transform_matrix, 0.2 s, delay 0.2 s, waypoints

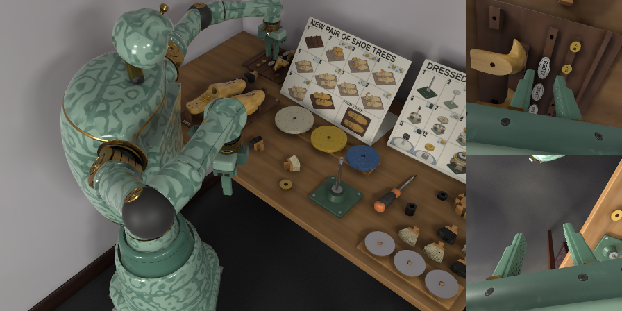R 339 -185 1120, -1 0 -100, 7 100 0, 53. L 377 696 908, 0 -1 -100, -80 60 -1, 28. Base. Camera 496 -947 1982, -13 70 -71, 99 13 -6
right matrix: -0.997 0.075 -0.011 0.339 0.075 0.997 0.000 -0.185 0.011 -0.001 -1.000 1.120; gripper: 0.053
left matrix: -0.600 -0.800 0.005 0.377 -0.800 0.600 -0.013 0.696 0.007 -0.012 -1.000 0.908; gripper: 0.028
base: 0.000 0.000 0.000

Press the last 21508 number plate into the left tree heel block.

right matrix: -0.996 0.084 -0.009 0.338 0.084 0.996 0.000 -0.185 0.009 -0.001 -1.000 1.119
left matrix: -0.605 -0.796 0.008 0.376 -0.796 0.605 -0.006 0.696 0.000 -0.010 -1.000 0.908
base: 0.022 0.028 0.000
